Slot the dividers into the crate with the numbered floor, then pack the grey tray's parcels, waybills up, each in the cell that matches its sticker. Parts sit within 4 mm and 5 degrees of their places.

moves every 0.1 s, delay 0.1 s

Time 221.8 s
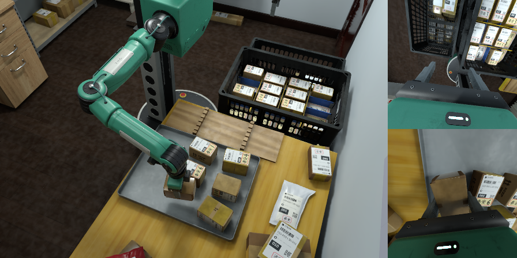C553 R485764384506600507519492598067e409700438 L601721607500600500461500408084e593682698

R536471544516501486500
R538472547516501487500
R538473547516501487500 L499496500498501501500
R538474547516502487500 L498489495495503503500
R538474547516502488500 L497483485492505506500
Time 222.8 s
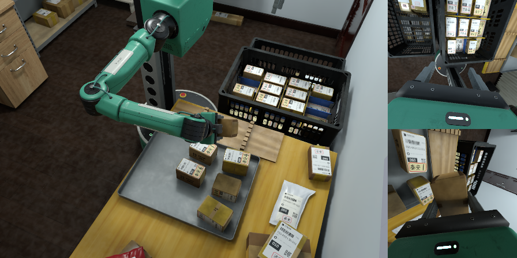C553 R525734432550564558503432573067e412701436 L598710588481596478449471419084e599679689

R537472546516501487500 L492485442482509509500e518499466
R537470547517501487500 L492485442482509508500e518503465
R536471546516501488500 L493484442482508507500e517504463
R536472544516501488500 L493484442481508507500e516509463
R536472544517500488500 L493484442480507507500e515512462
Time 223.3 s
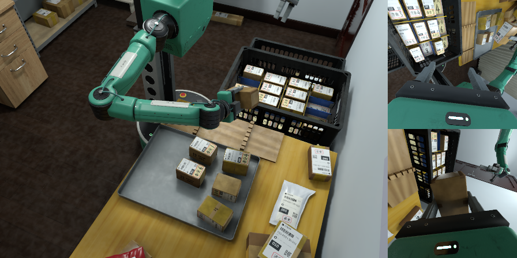C553 R546719457562532572486414550067e420704433 L594701554460580454444440444084e609678670

R536471544517500488500 L493484442480507506500
R535471543516501488500 L493484443480506506500
R534473543516501488500 L493485444480505506500
R532477540516500488500 L493488448480505505500e508524460
R528484535516500488500 L494494456481504504500e505526467
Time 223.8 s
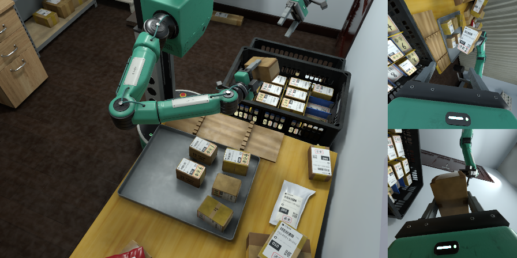C553 R565703480565494576465409522067e437713429 L591693522445553436447418478084e616687647

R521493527514500490500 L496501468484503504500e503528476
R511502516510500493500 L498506483488502503500e502527486
R504504508505501496500 L498505494493501501500
R500503504502501498500 L498503500497500500500
L498501501
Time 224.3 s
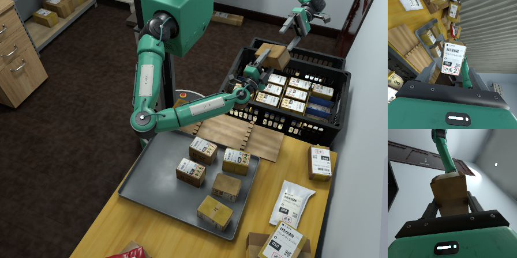C553 R575701491562468572451413504067e451728431 L589693506438532428452412502084e618699636

L499500501
hold
hold
hold
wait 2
L500499503
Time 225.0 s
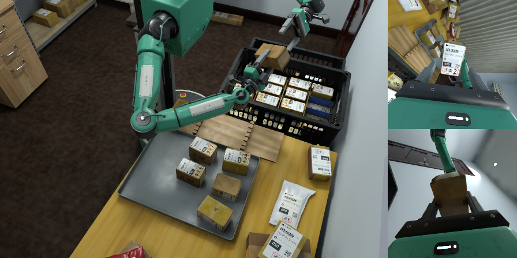C553 R575701491562468572451413503067e451729431 L589694506439532428452412503084e618700636

hold
hold
hold
L495502497499499500500
L490505492497497501500
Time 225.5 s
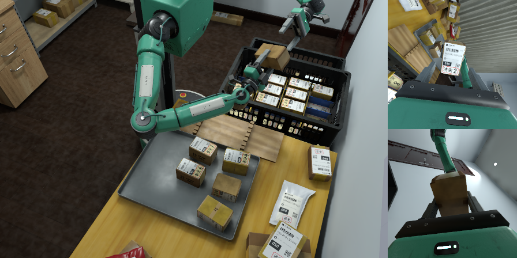C553 R575701491562468572451413503067e451729431 L589694507439532428452412503084e618700636

L487506487497496501500
L486506485497496500500
L485506485
L486506486e500499487
Re503500499 L489505489
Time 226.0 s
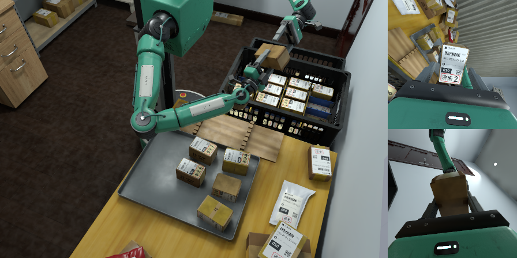C553 R575701491562468572451413503067e451729431 L582698499442528423452412504084e618702632

L492502493
L495500498
L497501500
hold
hold
